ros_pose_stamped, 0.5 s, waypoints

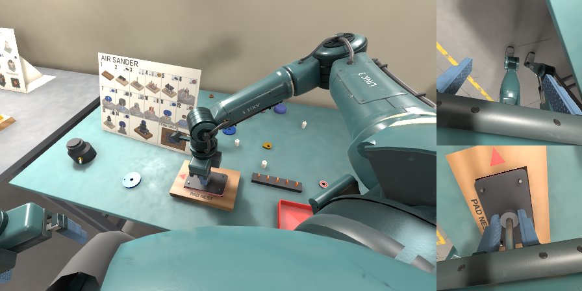R 374 -155 57, 0 2 -100, 71 -70 -1, 27. L 317 200 154, -1 0 -100, 0 -100 0, 110. Base. Head -30 48. Camera 96 -39 531, 58 -33 -74, -50 -87 0
right_pose: {position: {x: 0.3744, y: -0.1550, z: 0.0575}, orientation: {x: -0.923, y: -0.385, z: -0.002, w: 0.007}}
right_gripper: {position: 0.0270}
left_pose: {position: {x: 0.3173, y: 0.2004, z: 0.1539}, orientation: {x: -1.000, y: -0.001, z: 0.003, w: 0.001}}
left_gripper: {position: 0.1100}
base: {forward: 0.0000, left: 0.0000, turn_left: 0.000}
head: {pan: -0.524, tilt: 0.838}

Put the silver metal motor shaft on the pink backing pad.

right_pose: {position: {x: 0.3733, y: -0.1550, z: 0.0624}, orientation: {x: -0.923, y: -0.385, z: -0.002, w: 0.006}}
right_gripper: {position: 0.0003}
left_pose: {position: {x: 0.3179, y: 0.2005, z: 0.1536}, orientation: {x: -1.000, y: -0.001, z: 0.004, w: 0.001}}
base: {forward: 0.0000, left: 0.0001, turn_left: 0.000}
